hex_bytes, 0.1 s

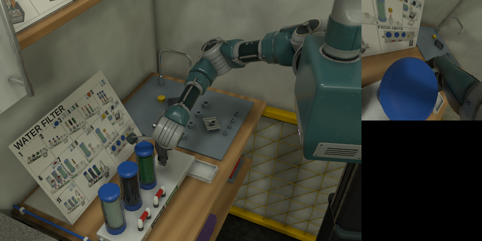R -72 882 879, 0 100 0, -12 0 99, 25, tips 14 25 124, 24 65 125, 6 66 125, -10 42 56, -22 42 51. Base. Camera 962, -1 64 77, 100 2 0

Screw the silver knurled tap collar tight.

8008008007FC8018C7E3E800800800800800800800800800800800800800800800800800800
